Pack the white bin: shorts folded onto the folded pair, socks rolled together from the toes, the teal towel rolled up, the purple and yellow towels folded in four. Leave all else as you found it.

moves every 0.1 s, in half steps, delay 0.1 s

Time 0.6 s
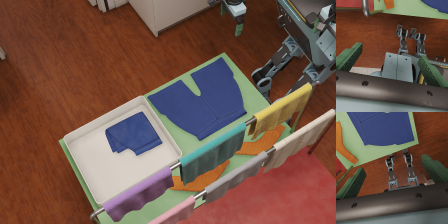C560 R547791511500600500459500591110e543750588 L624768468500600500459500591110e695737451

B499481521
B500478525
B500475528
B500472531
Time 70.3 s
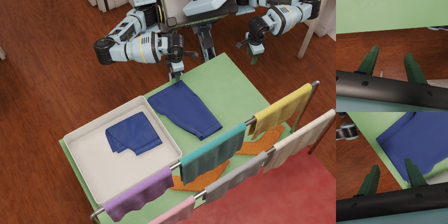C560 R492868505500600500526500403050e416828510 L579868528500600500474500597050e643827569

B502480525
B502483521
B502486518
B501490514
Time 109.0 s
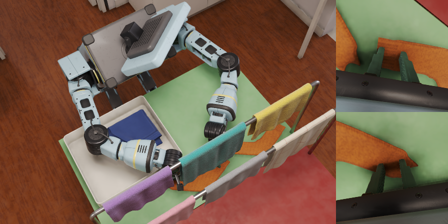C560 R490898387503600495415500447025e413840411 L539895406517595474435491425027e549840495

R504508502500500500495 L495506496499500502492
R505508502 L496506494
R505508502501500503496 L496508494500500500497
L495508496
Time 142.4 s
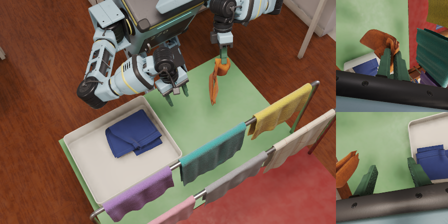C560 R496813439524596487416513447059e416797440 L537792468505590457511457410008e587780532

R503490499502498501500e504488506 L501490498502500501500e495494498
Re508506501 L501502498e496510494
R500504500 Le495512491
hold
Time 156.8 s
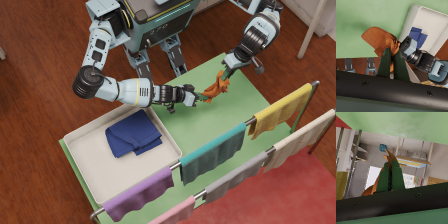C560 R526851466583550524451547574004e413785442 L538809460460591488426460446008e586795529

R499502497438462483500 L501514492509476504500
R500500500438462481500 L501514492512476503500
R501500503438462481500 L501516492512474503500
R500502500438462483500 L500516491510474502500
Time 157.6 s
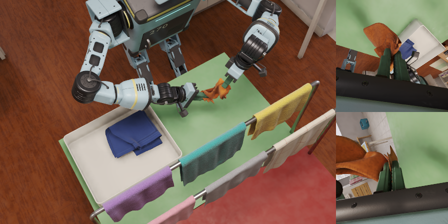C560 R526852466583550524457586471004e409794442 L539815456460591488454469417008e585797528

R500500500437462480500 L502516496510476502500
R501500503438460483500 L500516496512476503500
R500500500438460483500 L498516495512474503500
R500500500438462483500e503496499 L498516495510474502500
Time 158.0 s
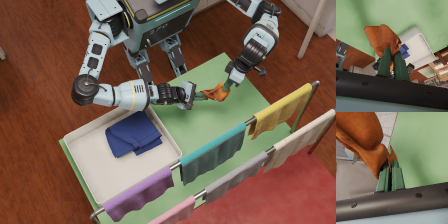C560 R526851466583550524483564425004e407798442 L539819455460591488471475407008e585799528

R500500500438462481500 L500516496510476502500
R500500500436460482500 L502514496511476505500
R501500498436460482500e504494500 L499514497511476505500
R500500500442464483500 L499514497510476502500
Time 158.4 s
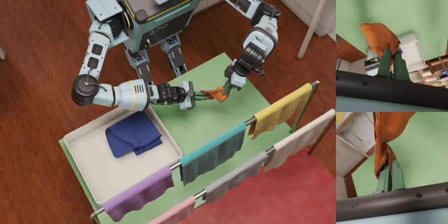C560 R526851466583550524515521403004e407798442 L539822454460591488490483402008e585800528

R500500500465478491500 L499508497506486501500
R500500500488492497500
R500500500 L500500500
hold
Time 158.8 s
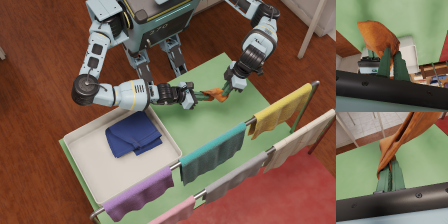C560 R526851466583550524532492406004e408797442 L539824453460591488501488401008e585801528

hold
hold
hold
R500500500473484492500 L498506499504488502500e505496504
R500500500446466484500 L495512498507478503500
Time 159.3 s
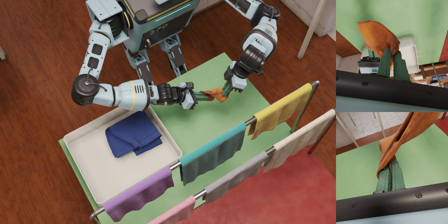C560 R526852466583550524533489406004e407798442 L539825453460591488503488401008e585801528

R499500502438460483500e504494500 L495512498507482503500
R498502499436462482500 L493512497504492502500
R500500500436462482500 L493514497
R500500500438460483500 L494514499
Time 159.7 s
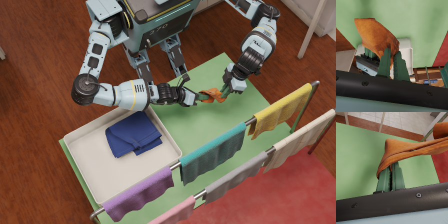C560 R526852466584550523552444436004e408797442 L537827452460591488513492401008e585802528

R500500500438460483500 L495510502
R500500500436460482500e500498500 L496508505
R500500500436460482500 L496510505
R500500500437460480500e500496500 L494510504
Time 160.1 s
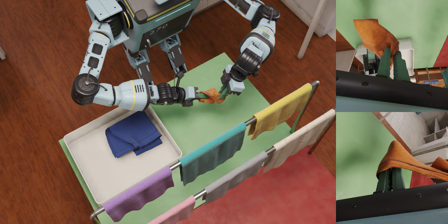C560 R526852466583550524554417487004e408797442 L536830453460591488513492401008e585803528

R500500500438460481500 L495510506
R500500500438462483500e500498500 L497510507
R500502500436462482500 L497510507
R500500500436460482500 L495508506
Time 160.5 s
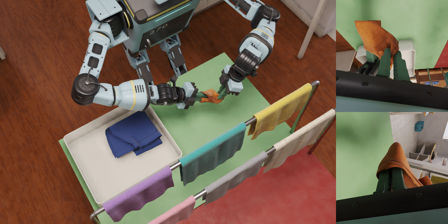C560 R526852466583550524538417542004e408797442 L535832454460591488513492401008e586805529

R499500502436460482500 L494510504
R500500500436460482500 L494510504
R500500500438460483500e503494499 L493508506
R500500500442462483500 L493508506
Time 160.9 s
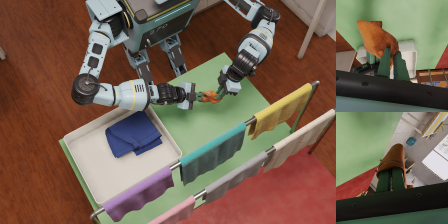C560 R526852466583550524509446584004e408797442 L533834456460591488513492401008e586806530

R499500502457474487500 L496506505
R500500500476486494500 L497502501
R500500500486490496500 L497500501
R500500500486492496500 L497502501
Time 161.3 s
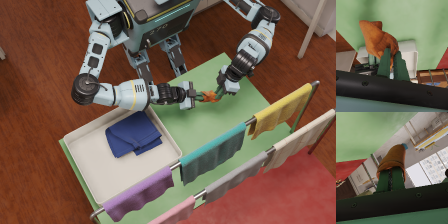C560 R526852466583550524490471595004e408796442 L533835456460591488513492401008e586808530

R500500500486494496500
R503500503486492496500e513480499 L499502502
R505500504488492497500e536436499
R499498497486492496500e547404503 L500502500
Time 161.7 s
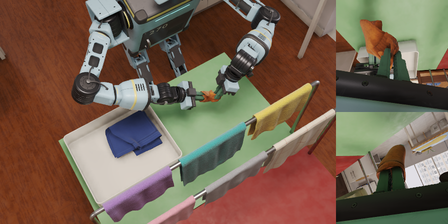C560 R526852466584550524484481597004e409795442 L532836457460591488513492401008e586808530

R494500493486494496500 L499502502
R498500495482490496500 L497502501
R499504497465478491500 L494508504
R501498498451470487500 L491508505
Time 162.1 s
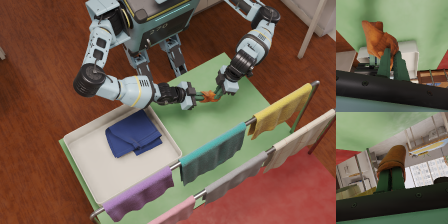C560 R526852466583550524475495597004e415783443 L532837457460591488513492401008e586808530

R500498500467480492500
hold
R500500500
hold
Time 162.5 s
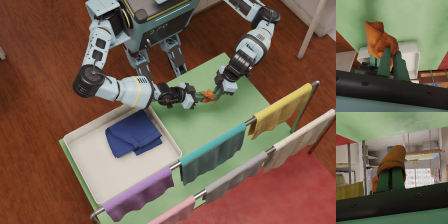C560 R526852466583550524465515592004e414784443 L531838458460591488513492401008e587809531

L500502500500498500500
L500506496501494503500
L498510490504492506500
L495516487507488510500
L492522483506484511500
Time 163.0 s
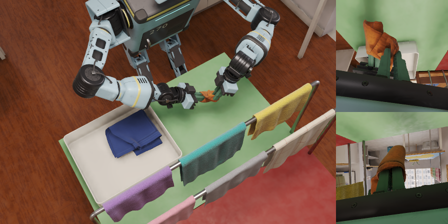C560 R526852466583550524465515592004e414784443 L531839457458590488517494402008e586810530

L491524485504484511500
L490526489503488508500
L491526491
L490526493
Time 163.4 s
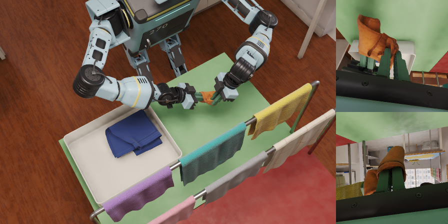C560 R526852466583550524465515592004e414784443 L529844454453587486527500404008e585814530

L490520493
L494516495
hold
hold
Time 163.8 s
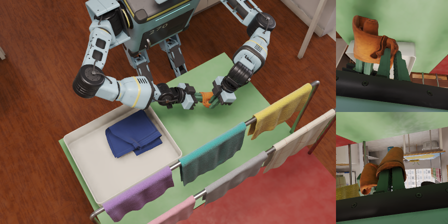C560 R525852466583550523465515592004e414784443 L527848453452587486528500404008e583816529

hold
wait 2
L501504494500498500510
L502502490500498500520
L507496490
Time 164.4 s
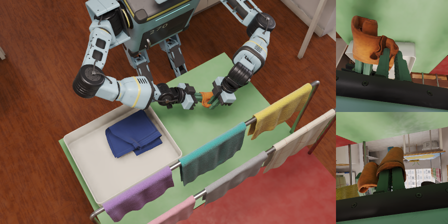C560 R526852466583550524465515592004e414784443 L527849452452587486528500404018e583816529

L510488492
L514478498
L517472501
L513480501
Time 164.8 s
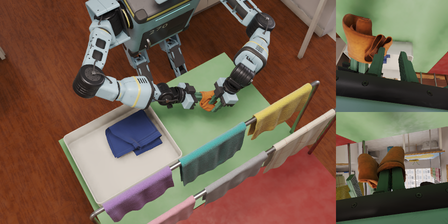C560 R526852466583550524465515592004e414784443 L529846450452587486528500404028e582815528

hold
hold
hold
hold
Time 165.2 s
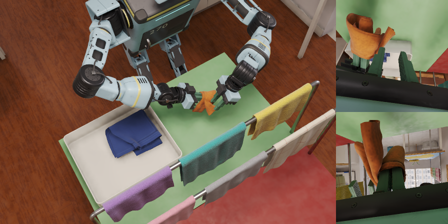C560 R526852466583550524465515592004e414784443 L530844451452587486528500404028e583814528

hold
hold
hold
hold
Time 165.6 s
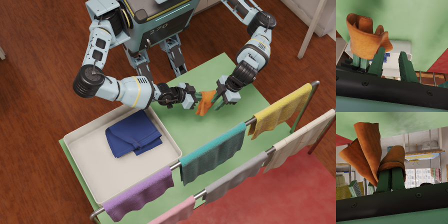C560 R526852466583550524465515592004e414784443 L530844451452587486528500404028e583814528

L505490504500500500506
R500500500499498497500 L508482506500502500511
R500500500493496497500 L510478507
R501500498486492496500 L509480509500500500504
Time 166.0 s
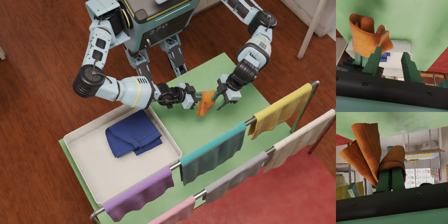C560 R526852466584549524464516592004e414784443 L531842451452587486528500404039e584813529

R501500498467480492500 L508482510
R500498500447468485500 L510484511500500500504
R500500500442464483500 L510488511
R500500500441464485500 L509492513500500500506
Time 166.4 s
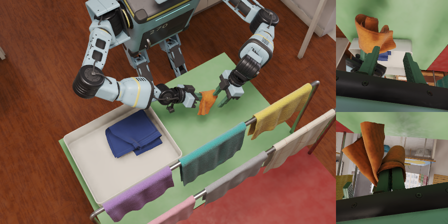C560 R526852466584549524454540579004e413785443 L534838453452587486528500404047e586811530

R501500498439464484500 L509496513
R502498501439464484500 L509498513500500500506e514494513
R502498501440464482500 L508500517
R502498501440462482500 L506500520500502500506
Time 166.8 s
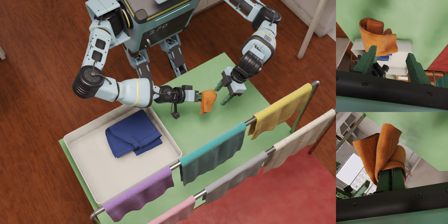C560 R526852466583550524445574538004e413785443 L536837456452587486528500404059e589811533

R500500500439464484500 L506500525
R500498500439464484500 L506500527500500500506
R500498500439464484500 L505502528
R500500500439464484500 L504502530500500500507
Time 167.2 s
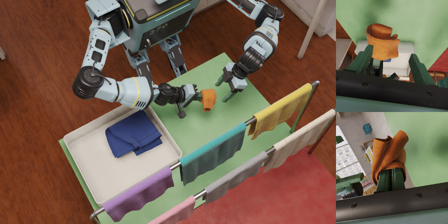C560 R526852466584549524453587485003e413786442 L537837462453587486527500404071e592811537

R500500500439464484500 L503500532
R500498500444466484500 L501502531
R500498500465478491500 L502502521
R500500500488492497500
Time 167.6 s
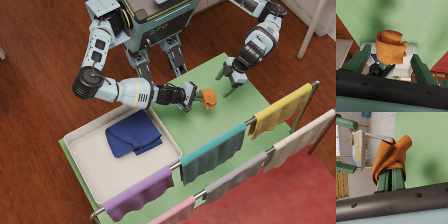C560 R526852466584549524474574438003e412786442 L538837469453587486527499404078e596813542

hold
hold
hold
hold
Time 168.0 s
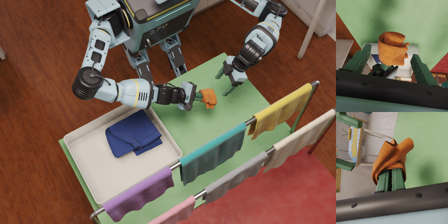C560 R526852466583549524478571433003e412787442 L538837469453587486527500404078e596813543

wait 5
L495508498
L489518495500500500503
L484528493
L481534489
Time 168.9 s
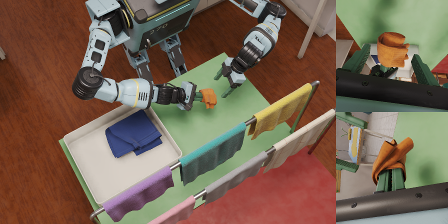C560 R526852466583549525478571433003e412787442 L536840469453587486527500404081e596814542

L481538489
L480540491
L480540491
L479540493500500500496
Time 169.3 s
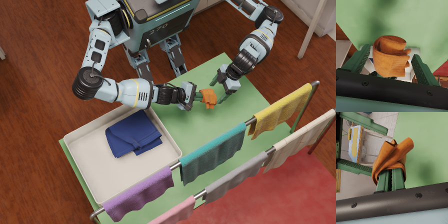C560 R526852466583549525478571433003e412787442 L532848466453587486527500404081e593818540

L478538495
L478536495500500500492
L482530496
L487522499500500500503
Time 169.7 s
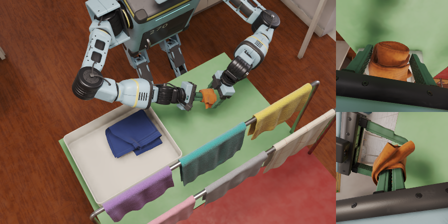C560 R526852466583549525478571433003e412787442 L527856465453587487527500404073e590823539

L494512499
hold
hold
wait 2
L502500501500498500496
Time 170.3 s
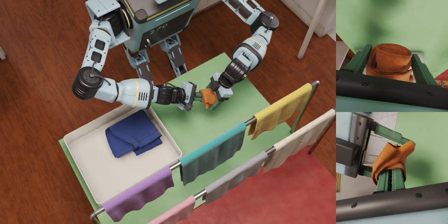C560 R526852466583549525478571433003e412787442 L526859465452587487527500404076e589824538

hold
L502500501500500500496
hold
L500498500500500500496
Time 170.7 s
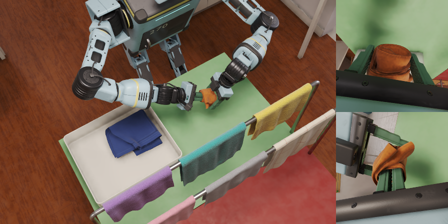C560 R526852466583549525478571433003e412787442 L526859465453587486528500404068e589824539

hold
L500500500500500500496
hold
L500500500500500500496
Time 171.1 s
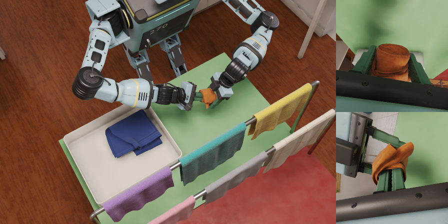C560 R526852466583549525478571433003e412787442 L526858465453587486528500404060e589824538

hold
L500500500500500500496
hold
L500500500500500500496
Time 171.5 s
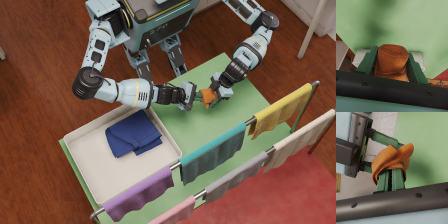C560 R526852466583549524478571433003e412787442 L526858465453587486528500404053e589824539

hold
L500500500500500500497
Le504494502
hold
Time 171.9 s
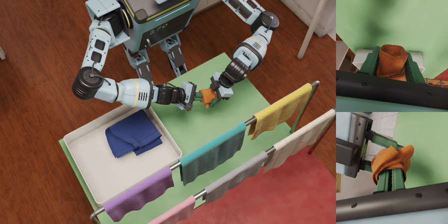C560 R526852466583549524478571433003e412787442 L526859465453587486528500404046e589824539

hold
hold
L500500500500500500496
hold
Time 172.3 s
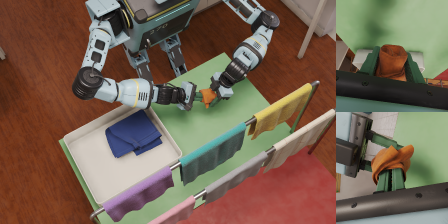C560 R526852466583549524478571433003e412787442 L526858465453587486528500404042e590823539

L500500500500500500496
hold
L500500500500500500496
hold
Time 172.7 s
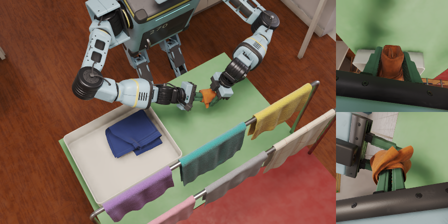C560 R526852466584549524477571433003e412787442 L526858465453587486528500404035e590823539

L500500500500500500497
hold
L498500499500500500496
hold
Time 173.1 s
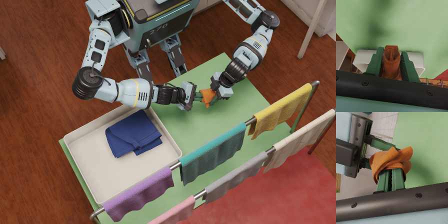C560 R526852466584549524477571433003e412787442 L526859465453587486528500404030e590823539

L498500499499500502496
hold
L501498498500498500496
hold
